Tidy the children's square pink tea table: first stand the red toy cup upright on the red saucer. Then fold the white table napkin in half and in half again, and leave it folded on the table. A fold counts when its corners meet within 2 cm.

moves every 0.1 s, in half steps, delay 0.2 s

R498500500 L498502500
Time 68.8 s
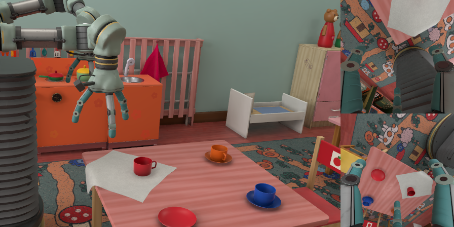C518 R461589488500600500461500592142t500418647i571541647m429541647e436543553 L425592608500600500539500408142t500582647i571459647m429459647e385519664

hold
R496500498498500500500
R496500494496500500500
R493500488492500502500
R493500482490498503500
R491498476486498505500
R488498471484496505500
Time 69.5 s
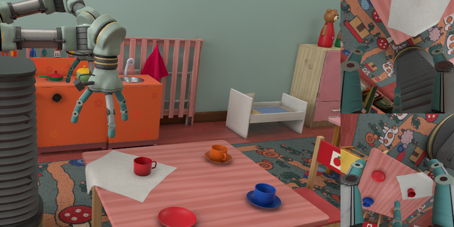C518 R460589487499600498461502592142t500418647i571541647m429541647e436544553 L425592608500600500539500408142t500582647i571459647m429459647e385519664

R486496465480496507500e502532494
R484494459476496507500
R484490455472496509500
R483486453468494510500
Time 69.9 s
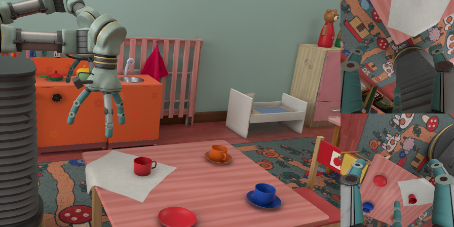C518 R459588482496599489459509591142t500418647i571541647m429541647e436547552 L425592608500600500539500408142t500582647i571459647m429459647e385519664

R483482451467494512500e499546490
R483480447463492514500e497554490
R483474447459492516500e497560484
R483468447457490518500e493562488
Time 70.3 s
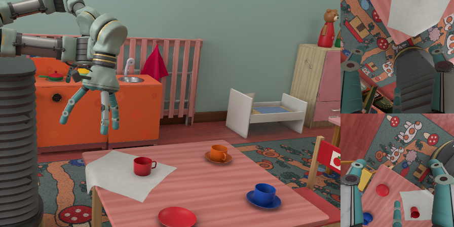C518 R456586474491596472456521587142t500418647i571541647m429541647e436554551 L425592608500600500539500408142t500582647i571459647m429459647e385519664

R485462449453488519500e491564486
R487456453451486521500e489568485
R492452458447484523500e485574483
R494446464445484525500e481580481
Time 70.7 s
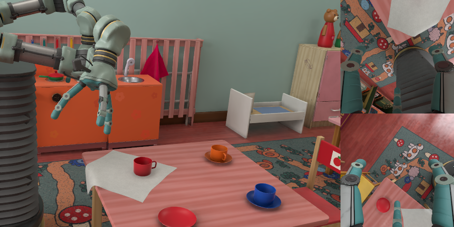C518 R454581464484585450448537578142t500418647i571541647m429541647e435564549 L425592608500600500539500408142t500582647i571459647m429459647e385519664

R500440472443482527500e479578479
R505436484441480529500e475582475
R514434497438478533500e469584476
R521436511436476535500e462588472
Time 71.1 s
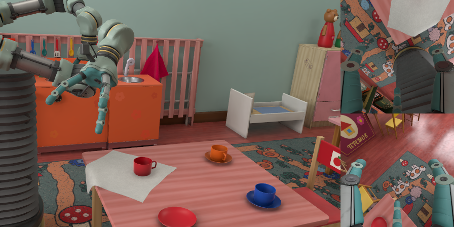C518 R453571458480563425436549559142t500418647i571541647m429541647e433577546 L425592608500600500539500408142t500582647i571459647m429459647e385519664

R529438526432474538500e458590470
R536442544432472538500e452590467
R543450564430470540500e446590465
R549460584428468542500e440590461
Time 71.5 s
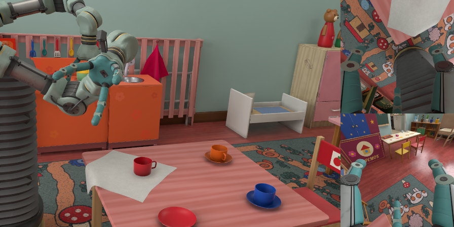C518 R457560459482529406420551531142t500418647i571541647m429541647e427591542 L425592608500600500539500408142t500582647i571459647m429459647e385519664

R554474603426466546500e434590459
R557492623424464548500e427588454
R554506641416464547500e421586446
R542510656402468537500e416580426
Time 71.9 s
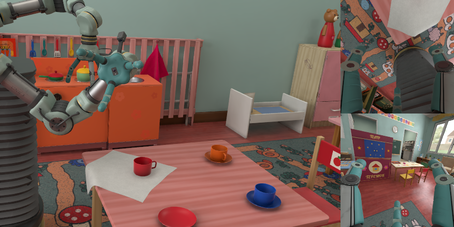C518 R466552472498488401407536498142t500418647i571541647m429541647e417606536 L425592608500600500539500408142t500582647i571459647m429459647e385519664

R526502657385474518500e425564404
R514492645376476499500e444542389
R507488632375474487500e464520386
R509498626379470486500e478506387
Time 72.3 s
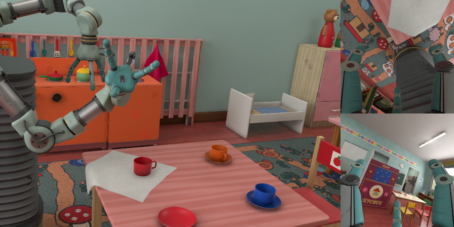C518 R473551496519440422405508470142t500418647i571541647m429541647e404620525 L425592608500600500539500408142t500582647i571459647m429459647e385519664

R517518629379466492500e486494391
R524544641376466505500e488486392
R528568653371474517500e490480396
R528578653373494523500e491478408
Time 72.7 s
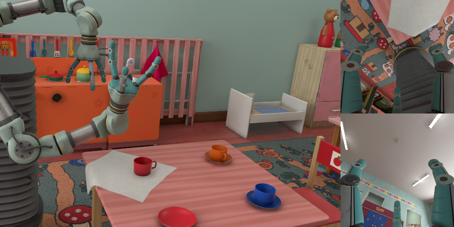C518 R475550519522405480411488455142t500418647i571541647m429541647e398623508 L425592608500600500539500408142t500582647i571459647m429459647e385520664

R524572641383516520500e494478424
R519556621396534510500e497480442
R513542599406544499500e500480454
R514536579413552493500
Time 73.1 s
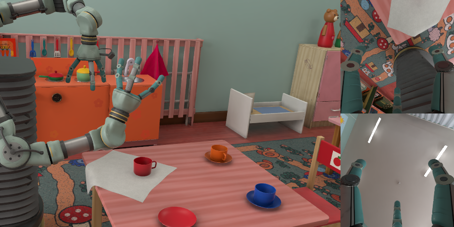C518 R480562545534417544416452473142t500418647i571541647m429541647e395621493 L425592608500600500539500408142t500582647i571459647m429459647e385520664

R515534559417556486500
R516530539421560482500
R517524519425562478500
R516514501431566476500
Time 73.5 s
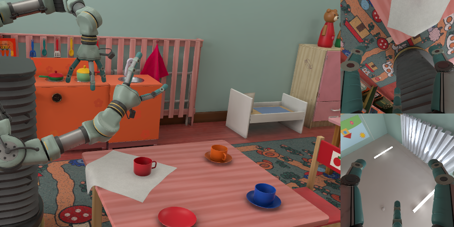C518 R483569558547442567414454521142t500418647i571541647m429541647e394618486 L425592608500600500539500408142t500582647i571459647m429459647e385519664

R515504487436566473500
R513490475444566473500
R515480473459562480500e511484483
R517472477480554493500e520488499
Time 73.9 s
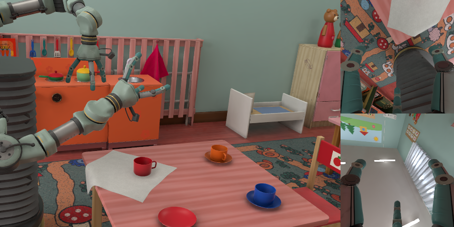C518 R486572559565461565425481563142t500418647i571541647m429541647e393616481 L425592608500600500539500408142t500582647i571459647m429459647e385520664

R524470491505544510500e533490520
R529476510529530526500e546494544
R532488538548518541500e558494567
R531498562561508553500e567492583
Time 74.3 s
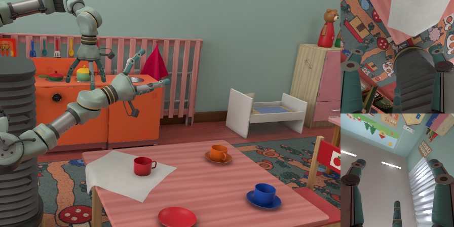C518 R490568555580465548446491584142t500418647i571541647m429541647e395615480 L425592608500600500539500408142t500582647i571459647m429459647e385520664

R526504583563502559500e571486592
R517508597561498561500e571480598
R506510604555498561500e571472598
R495512602545498560500e567466593
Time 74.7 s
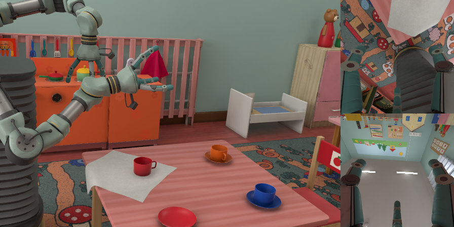C518 R495567564591476534458451577142t500418647i571541647m429541647e404614491 L425592608500600500539500408142t500582647i571459647m429459647e385520664

R491520587533500558500e560462581
R491534559517502557500e551462559
R495552518501504556500e538468532
R501566478485504553500e524474505
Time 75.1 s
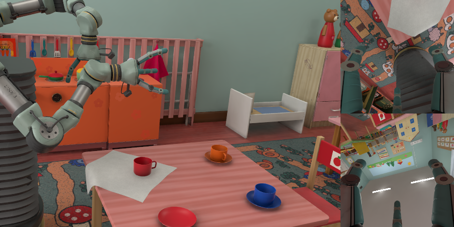C518 R496570580595499532479423560142t500418647i571541647m429541647e414610506 L425592608500600500539500408142t500582647i571459647m429459647e385519664

R501576448475502549500e513482483
R500576428468498546500e506486468
R494576420468494544500e502490462
R488570419468490542500e500490460
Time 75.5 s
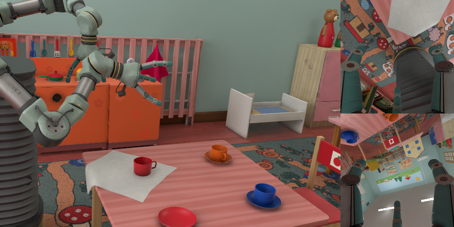C518 R496581577592528529502425566142t500418647i571541647m429541647e418606508 L425592608500600500539500408142t500582647i571459647m429459647e385519664

R482564421468486538500e498490460
R476556427468482536500e498488460
R472548431470478532500e498488464
R469542442472476530500e500486468
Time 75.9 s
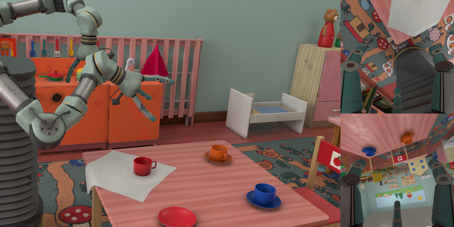C518 R494593564581552526514439578142t500418647i571541647m429541647e417606501 L425592608500600500539500408142t500582647i571459647m429459647e385520664

R467538452471472528500e505484474
R468536468469466528500e511480483
R471534488465458526500e520474495
R475536515461448524500e533466512
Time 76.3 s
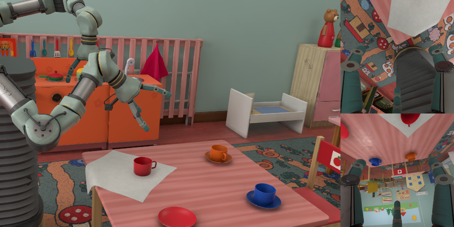C518 R489600554567569527511455589142t500418647i571541647m429541647e416604495 L425592608500600500539500408142t500582647i571459647m429459647e385519664

R478536541459442522500
R483534557461442520500
R487528561463446516500
R491522555467450514500e543456546
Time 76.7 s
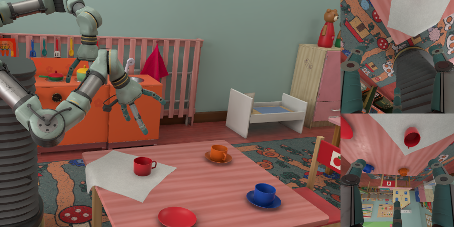C518 R485607557550582527489475596142t500418647i571541647m429541647e419600495 L425592608500600500539500408142t500582647i571459647m429459647e385520664

R493518548470454510500e540454540
R494514540472458509500e536454536
R494512534474462507500e532458534
R494510528476466507500e528462535
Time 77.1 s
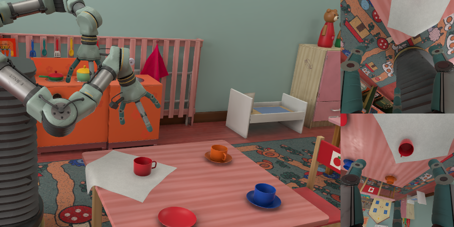C518 R483610565536590523464491593142t500418647i571541647m429541647e426594502 L425592608500600500539500408142t500582647i571459647m429459647e385519664

R495508524478470507500e526464531
R495506520480472507500e524466529
R497504516482476505500e519470527
R497502512484478505500e517472523
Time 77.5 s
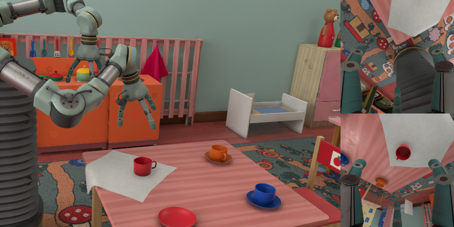C518 R482612570528594517447501585142t500418647i571541647m429541647e430589506 L425592608500600500539500408142t500582647i571459647m429459647e385519664

R497502510486482503500e515474521
R498500508488486503500
R498502506492488502500
R498500504494492502500
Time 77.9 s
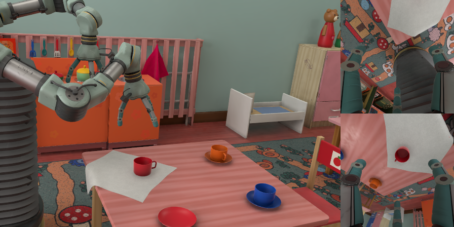C518 R482613571524596511437507578142t500418647i571541647m429541647e433584510 L425592608500600500539500408142t500582647i571459647m429459647e385519664

R498500502496494500500
hold
hold
hold
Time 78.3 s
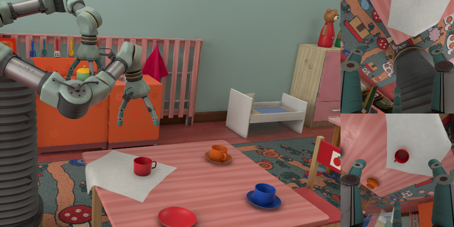C518 R482613572522597509434508574142t500418647i571541647m429541647e434583511 L425592608500600500539500408142t500582647i571459647m429459647e385519664

hold
hold
R496502500
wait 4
R498504502 L496506502
R498516502e504508504 L496516502e500514500
R498534502e504524504 L496534502e500532500
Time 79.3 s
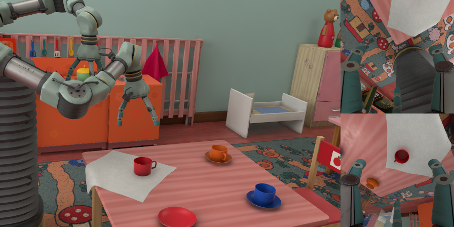C518 R482613572523597509433509574142t500418647i571541647m429541647e434583511 L425592608500600500539500408142t500582647i571459647m429459647e385519664

R498554500e502544504 L498554500e500550500
R498568500e500558504 L498568500e502560500
R498566500e500558506 L498566500e502560498
R498560500e502556506 L498562500e500556498
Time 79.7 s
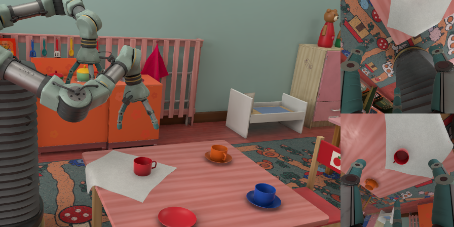C518 R482617572523597509433509574142t500418647i571541647m429541647e434586511 L425596608500600500539500408142t500582647i571459647m429459647e385524664

R498558500e502554506 L498560500e500556498
R498556500e502552506 L498558500e500554498
R498556500e502550506 L498556500e500554500
R498550500e504546506 L498552500e500550500
